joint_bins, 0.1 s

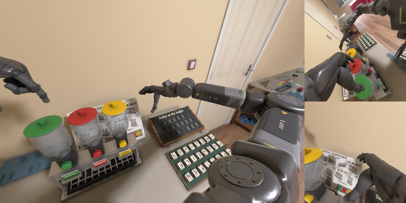R joints 61 95 -58 116 -93 28 -137, 462 -372 346, 35 49 -80, 94 -19 30, 96, tips 15 -22 117, 21 116 118, 4 116 119, -13 117 116, -28 112 97. L joints 107 17 -66 59 122 -100 -47, 466 30 513, -1 0 -100, 26 97 0, 55, tips 14 1 124, 15 -94 126, 6 -44 74, -10 -40 66, -21 -39 59. Torso joints 343. Base. Head -41 32. Camera 64 -62 675, 63 -56 -54, -66 -75 1

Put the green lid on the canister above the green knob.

done
